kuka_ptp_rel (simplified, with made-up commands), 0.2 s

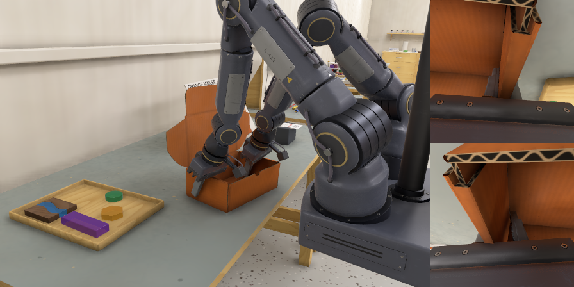R joints -61 69 -48 118 40 5 -1, 447 -109 27, 39 -24 -89, 12 97 -20, 25. L joints -17 48 -12 119 -126 15 126, 477 127 30, 43 -4 -90, 10 100 0, 10. Torso joints 514. Base. Camera -119 885 462, 56 -78 -29, -81 -59 2

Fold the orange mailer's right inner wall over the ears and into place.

R: PTP_REL {A1 0.23, A2 -0.29, A3 0.34, A4 0.27, A5 -0.06, A6 -0.56, A7 0.02}
R: GRIP(20.5)
L: PTP_REL {A1 -0.04, A2 -0.06, A3 -0.03, A4 0.04, A5 0.02, A6 -0.02, A7 -0.01}
L: GRIP(8.0)
